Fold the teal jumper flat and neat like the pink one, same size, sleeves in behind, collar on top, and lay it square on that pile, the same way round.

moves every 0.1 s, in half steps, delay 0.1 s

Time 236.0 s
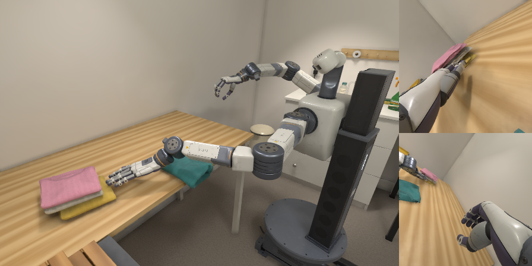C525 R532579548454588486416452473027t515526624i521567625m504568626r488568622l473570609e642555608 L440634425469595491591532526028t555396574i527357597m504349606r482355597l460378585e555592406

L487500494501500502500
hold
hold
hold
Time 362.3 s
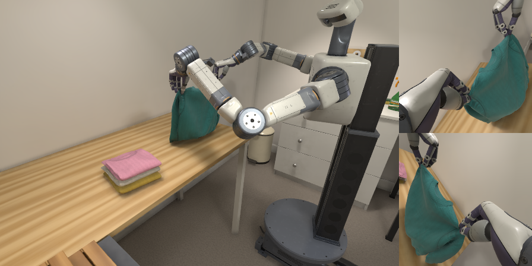C525 R523557553469595505406469514000t515544624i522554627m504547625r488547622l472549610e607526617 L481557503490595530529531410000t514458624i522449626m504449626r487453621l473451609e543569432

R456462539504516514500 L456464539512484504500
R459468539502514513500 L456468539513484506500
R457470540502514513500 L455468537513484506500
R456470539503514512500 L456470539511486505500
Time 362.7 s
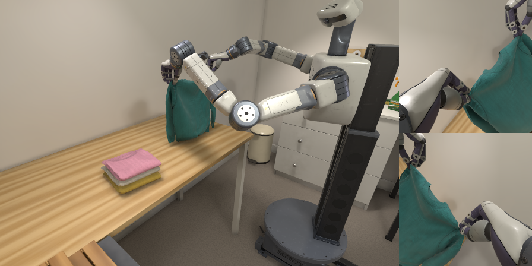C525 R513550562461592510411460523000t515544624i522554627m504547625r488547622l472549610e606524616 L471550511483591537538541417000t514458624i522449626m504449626r487453621l473451609e540565440

R453472538503514512500 L454472540510486508500
R453474538505512511500 L452474539510486508500
R452476539505512511500 L452474539509488506500
R451476542505512511500 L453476541509488506500
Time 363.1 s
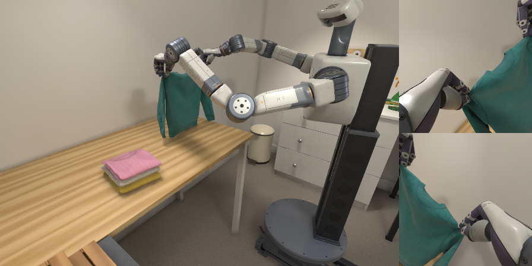C525 R503543570455588517418452530000t515544624i522554627m504547624r488547622l472549610e604523613 L460544520476588542544548424000t513458624i522449626m504449626r487453621l473451609e538559449

R453478541505512511500 L454478543510488508500
R456480539505512511500 L456482539510488508500
R460486534504510509500 L460484534509490506500
R467490527503508508500 L468488528508492504500
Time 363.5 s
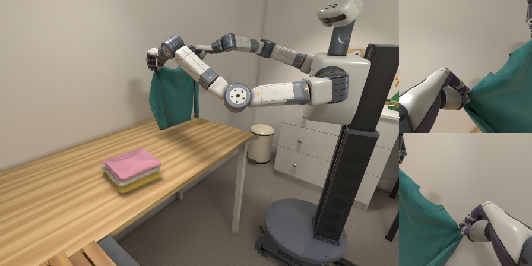C525 R492539579451584524425445536000t515544624i522554627m504547624r488547622l472549610e601523609 L450539529468583545548555432000t514458624i522450626m504449626r487453621l473451609e537553459

R474492519502506506500 L476490521505492504500
R486494512 L486494512
hold
R502500499501500502500
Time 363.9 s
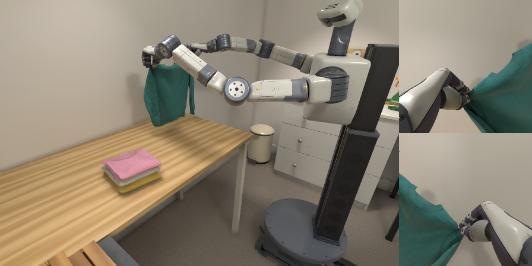C525 R488537583449582527428442538000t515544624i522554627m504547624r488547622l472549610e599523608 L445538533465582546550558435000t514458624i522450626m504449626r487453621l473451609e537551462

R502500499
hold
hold
hold
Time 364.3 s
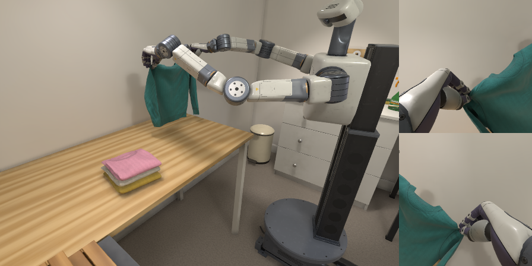C525 R488537583448581527428442538000t515544624i522554627m504547624r488547622l472549610e599523608 L445537533465581546549558435000t514458624i522450626m504449626r487453621l473451609e537551462

hold
hold
hold
hold
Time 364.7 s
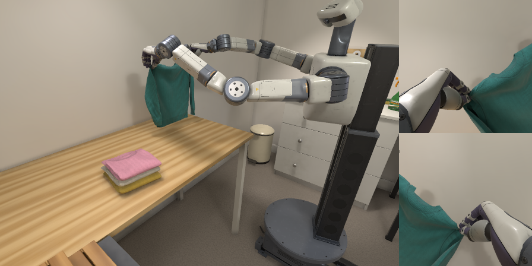C525 R488537583448581527428442538000t515544624i522554627m504547624r488547622l472549610e599523608 L445537532465581546549558435000t514458624i522450626m504449626r487453621l473451609e537551462

hold
hold
hold
hold
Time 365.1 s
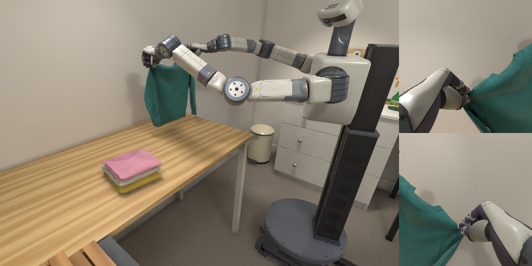C525 R488537583448581527428442538000t515544624i522554627m504547624r488547622l472549610e599523608 L445537532465581546550558435000t514458624i522450626m504449626r487453621l473451609e537551462

hold
hold
hold
hold
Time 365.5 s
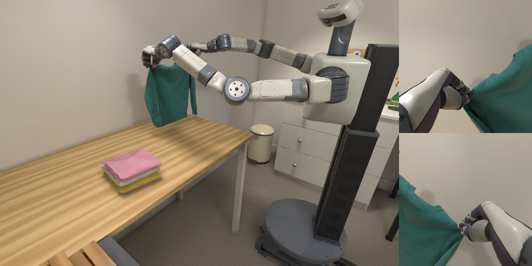C525 R488537583448581527428442538000t515544624i522554627m504547624r488547622l472549610e599523608 L445537532465581546550558435000t514458624i522450626m504449626r487453621l473451609e537551462

hold
hold
hold
hold
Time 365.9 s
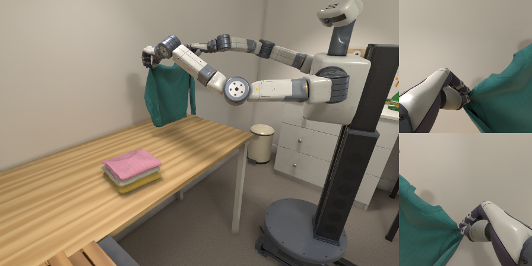C525 R488537583448581527428442538000t515544624i522554627m504547624r488547622l472549610e599523608 L445537532465581546549558435000t514458624i522450626m504449626r487453621l473451609e537551462

hold
hold
hold
hold
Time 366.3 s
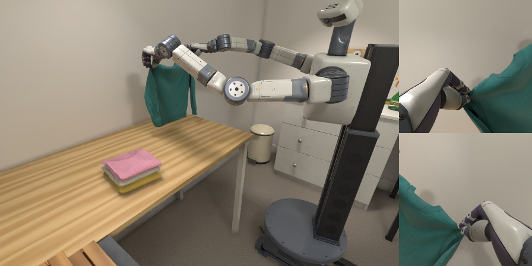C525 R488537583448581527428442538000t515544624i522554627m504547624r488547622l472549610e599523608 L445537532465581546549558435000t514458624i522450626m504449626r487453621l473451609e537551462

hold
hold
hold
hold
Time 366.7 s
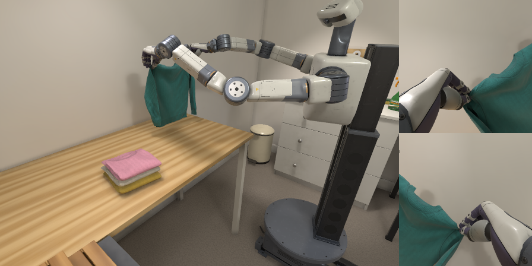C525 R488537583448581527428442538000t515544624i522554627m504547624r488547622l472549610e599523608 L445537532465581546549558435000t514458624i522450626m504449626r487453621l473451609e537551462

hold
hold
hold
hold
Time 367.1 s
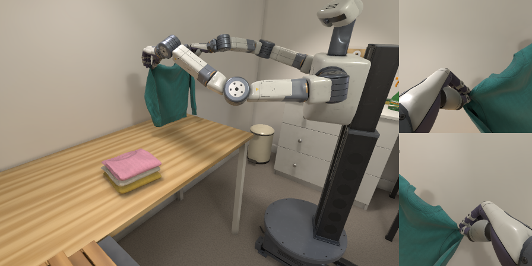C525 R488537583448581527428442538000t515544624i522554627m504547624r488547622l472549610e599523608 L445537532465581546549558435000t514458624i522450626m504449626r487453621l473451609e537551462

hold
hold
hold
hold
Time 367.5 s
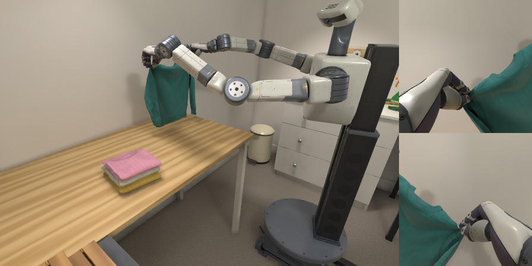C525 R488537583448581527428442538000t515544624i522554627m504547624r488547622l472549610e599523608 L445537532465581546549558435000t514458624i522450626m504449626r487453621l473451609e537551462

hold
hold
hold
hold
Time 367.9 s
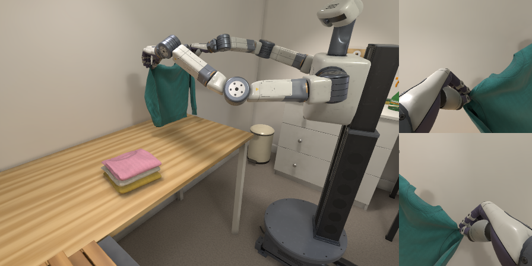C525 R488537583448581527428442538000t515544624i522554627m504547624r488547622l472549610e599523608 L445537532465581546549558435000t514458624i522450626m504449626r487453621l473451609e537551462

hold
hold
hold
hold
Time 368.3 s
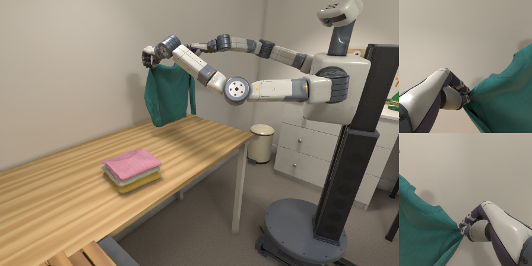C525 R488537583448581527428442538000t515544624i522554627m504547624r488547622l472549610e599523608 L445537532465581546549558435000t514458624i522450626m504449626r487453621l473451609e537551462

hold
hold
hold
hold
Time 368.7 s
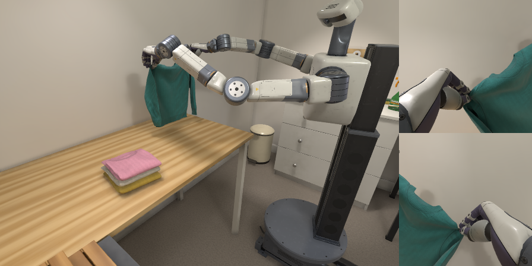C525 R488537583448581527428442538000t515544624i522554627m504547624r488547622l472549610e599523608 L445537532465581546549558435000t514458624i522450626m504449626r487453621l473451609e537551462

hold
hold
hold
hold
hold
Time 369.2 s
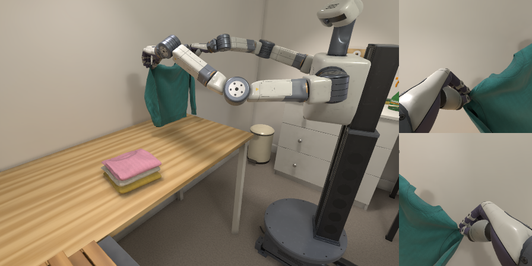C525 R488537583448581527428442538000t515544624i522554627m504547624r488547622l472549610e599523608 L445537533465581546549558435000t514458624i522450626m504449626r487453621l473451609e537551462

hold
hold
hold
hold
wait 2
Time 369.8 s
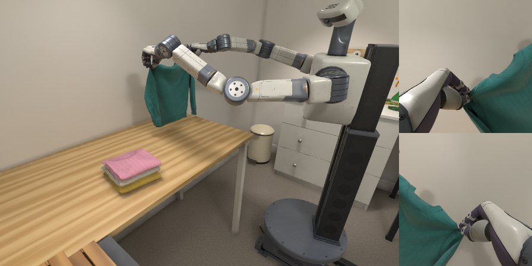C525 R488537583448581527428442538000t515544624i522554627m504547624r488547622l472549610e599523608 L445537532465581546549558435000t514458624i522450626m504449626r487453621l473451609e537551462

R490508507 L491508508
R481516515501502502500 L481518515503498501500
R478528517502504503500 L478526517504498502500
R482536512502502503500 L483536514502498503500
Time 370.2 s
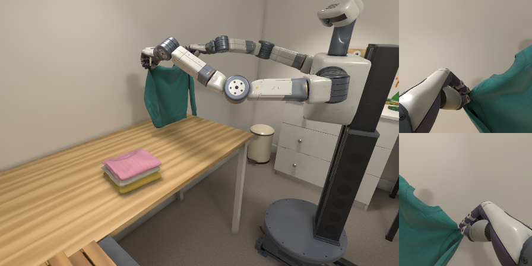C525 R485541585448581528429441538000t515544624i522554627m504547624r488547622l472549610e598525607 L442541535464580547550559437000t514458624i522450626m504449626r487453621l473451609e537550465

R496544501502500503500 L496544501
R509550489 L508552487501500502500
R521554477 L519556475
R526556471500498500500 L526556471500502500500
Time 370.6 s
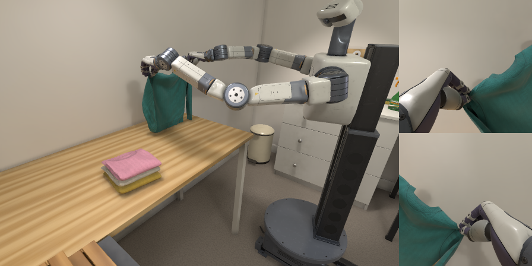C525 R486551583447579529430439538000t515544624i522554627m504547624r488547622l472549610e598530608 L443551533463580548549560437000t514458624i522450626m504449626r487453621l473451609e538561461

R529554471 L528554470502502499500
R528550474 L527552472
R528546474 L528548474501502502500e517552453
R529548471501500502500 L529546471
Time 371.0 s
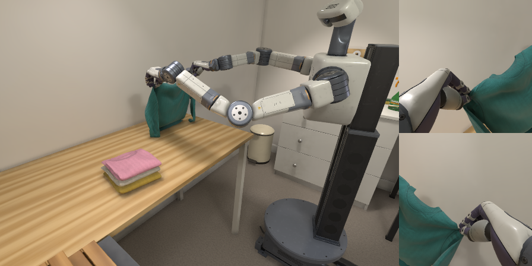C525 R492562577446579528430439537000t515544624i522554627m504547624r488547622l472549610e598535610 L449562527463579549548561437000t514458624i522450626m504449626r487453621l473451609e542574452

R532546469e500500500 L532546469
R534544468e499478496 L534546468503500501500
R534542468501500502500e494472487 L534544468
R534544468e493474486 L534542468
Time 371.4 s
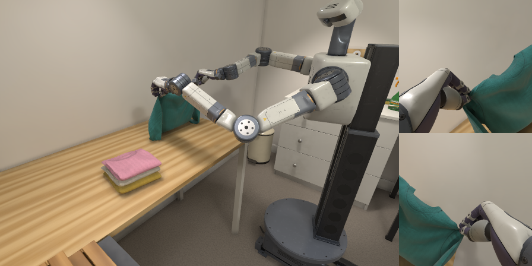C525 R499572571445578529431438536000t515544624i522554627m504547624r488547622l472549610e598533609 L457572521462578549547562438000t514458624i522450626m504449626r487453621l473451609e547584442

R536542467e491478482 L534542468503500501500
R537542466500500500500e490482481 L536542467
R537540468501500502500e488496482 L537542466
R536540467e486496478 L537540466
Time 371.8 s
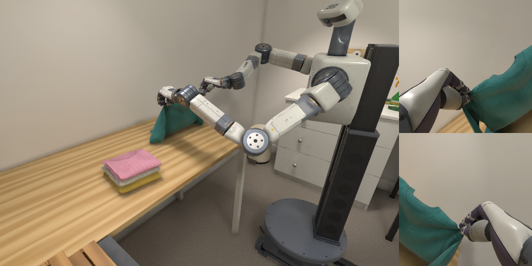C525 R507581564444577529431437536000t515544624i522554627m504547625r488547622l472549610e596530605 L464581513462577550547563438000t514458624i522450626m504449626r487453621l473451609e555593432

R538542467e483496475 L538542467501500502500
R537540466501500502500e482502473 L536540467
R538540467e484518479 L537540468503502501500
R537542468 L537540468
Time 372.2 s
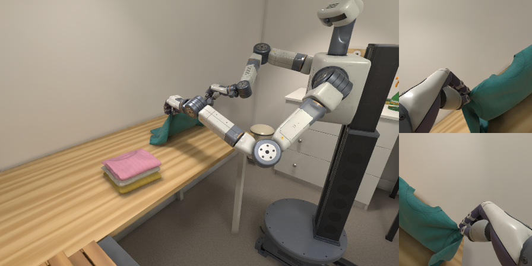C525 R515590557443577529432436535000t515544624i522554627m504547625r488547622l472549610e592531600 L473590506461576551546564439000t514458624i522450626m504449626r487453621l473451609e564599423

R535540470 L535540470
R538540467503498501500e483514475 L537542468
R538540467t504534481e482508469 L538540467500502500500
R537540466500498500500e482510466 L537538466501502502500
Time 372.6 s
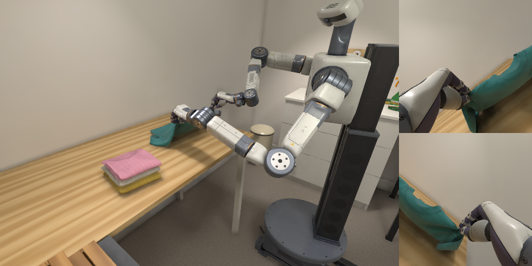C525 R523599550442576530432435534000t515544624i522554627m504547625r488547622l472549610e589535595 L481599500461576552546565439000t514458624i522450626m504449626r487453621l473451609e573602415

R537540468e483516468 L538540467
R537538468500500500500e483518468 L537538468502502499500
R538536467e483518463 L538536467
R540536466501498502500e485526462 L539538465500502500500
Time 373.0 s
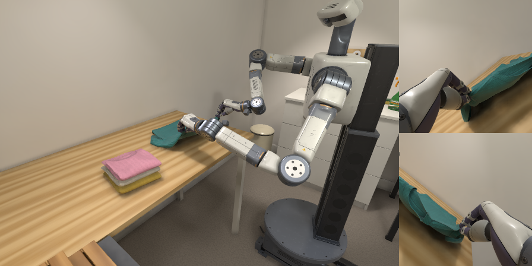C525 R531607543442576529432435534000t515544624i522554627m504547625r488547622l472549610e585539587 L489607493462576553545565439000t514458624i522450626m504449626r487453621l473451609e583605408

R540536466e486526464 L539536465501502502500
R540534466e486528461 L538534467
R542534465500498500500e488530460 L540534466501502502500e527504487
R542534465501496502500e490530459 L542534465500504500500e553512486
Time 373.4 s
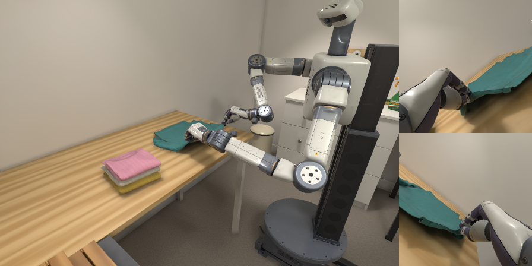C525 R540615535441575528432434533000t515544624i522554627m504547625r488547622l472549610e582545579 L498615485462575554543566439000t514458624i522450626m504449626r487453621l473451609e594606402

R542532465501496502500e490530456 L542532462503504501500e556514494
R542530465501496502500e493530457 L542532465503504501500
R540528466501496502500e492514441 L538528467503504501500
R535524470501496502500e490488420 L533522471501504502500
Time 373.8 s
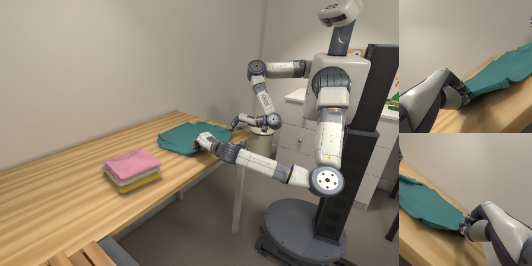C525 R549621528438574527432433530000t515544624i522554627m504547625r488547622l472549610e580550568 L507621478463574556541568439000t514458624i522450626m504449626r487453621l473451609e606609401

R527518475e492478423 L528520474
R521512481e497486442 L521514481500502500500
R512506492502500499500e500496471 L511506491
Re501500490 L503502498
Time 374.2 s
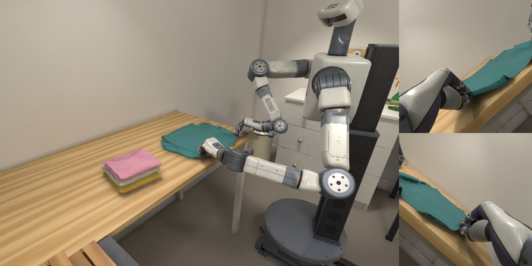C525 R554624524438573527432432529000t515544624i522554627m504547625r488547622l472549610e580547556 L511624473463573557540568438000t514458624i522450626m504449626r487453621l473451609e612610400

R498500501500500500500
hold
hold
hold
hold
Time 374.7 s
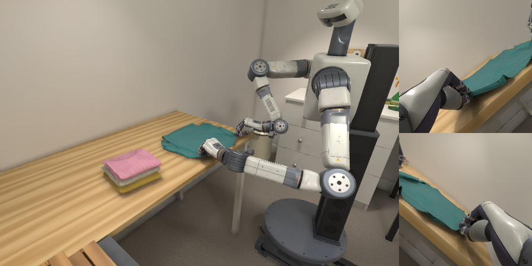C525 R554624524438573527432432529000t515544624i522554627m504547625r488547622l472549610e579547556 L511624474463573557540568438000t514458624i522450626m504449626r487453621l473451609e612610400

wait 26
Lt506467482i496520490m500510494l500499500
L502498499t504480490i498510495m500502497r500494501l498494501
L502498496t502503498i499492500m500490499r500486501l498486501
L503498493t502516500i499485500m501486500r500483501l499484500
L504498492t502519501i499484500m501486500r501489499l502489500
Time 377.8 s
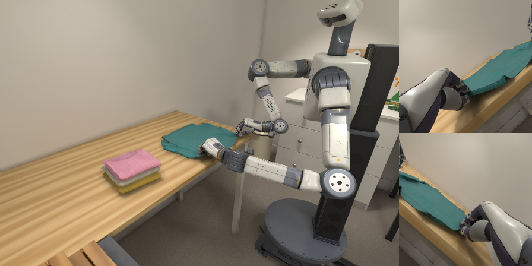C525 R554624524438573527432432529000t515544624i522554627m504547625r488547622l472549610e580547556 L512624473463573557540568438000t514458623i522445626m504443625r487443622l471442610e612610400

L506496494i499488499r500492499l501493499
L506496491t500505501i499496500m500497500l501495500
L505494489
Lt500499500
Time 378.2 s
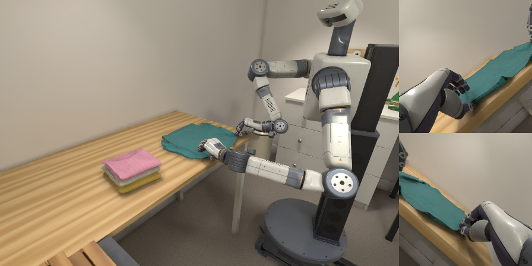C525 R554624524438573527432432529000t515544624i522554627m504547625r488547622l472549610e580547556 L513623471463573557540568438028t515475624i521432625m504432625r487433621l472432609e614609399

hold
hold
L500500500
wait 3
R500500500498496497500e499494510 L504488492t500507500i500493500m500493500r500493500l500492500
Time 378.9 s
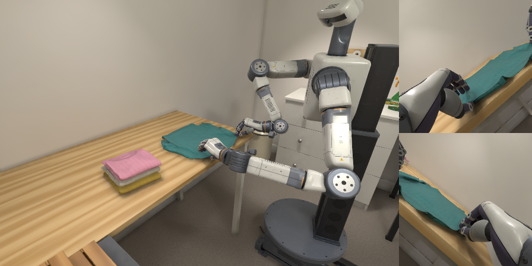C525 R554624524438573527432432529000t515544624i522554627m504547625r488547622l472549610e580547556 L513623471463573557540568438027t515474624i521432626m504433625r487432621l473431610e614609399

R501498502497492492500e500494529 L509472484500502500500
R501496502496488486500e501490545 L507456488496504498500
R499496503493486483500e503488555 L497448502491508494500
R497498502494484480500e504486564 L481438522486514493500
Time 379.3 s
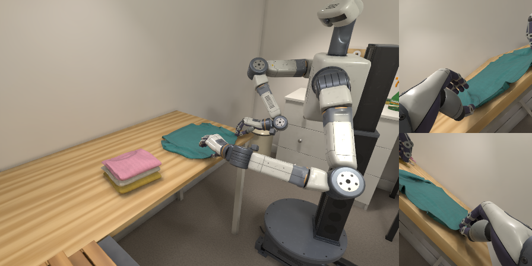C525 R554624524443580520424440525000t515544624i522554627m504547625r488547622l472549610e580545564 L514614469467576556539565435040t515480624i521426626m504426625r487426621l473423610e611603393

R497498502494480480500e509488568 L466434539482518491500
R497498502494480480500 L459438551479520490500
R498498504494480480500e514478565 L458448556479520490500
R497498502495484482500 L463462556481520493500
